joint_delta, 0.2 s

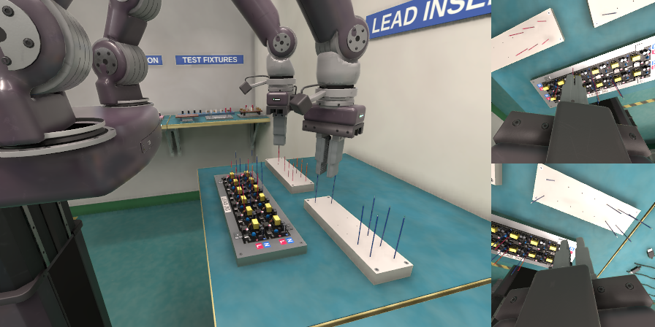R joints -7 28 27 88 1 38 -26, 476 -135 153, 0 1 -100, 54 -84 -1, 12. L joints -22 26 25 91 -1 38 -9, 443 41 169, 1 1 -100, -53 -85 -2, 0. Torso joints 880. Base. Camera 228 -516 326, 20 92 -35, 97 -22 -2

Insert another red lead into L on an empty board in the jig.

R541577473417494528463500 L430482510524508489564499
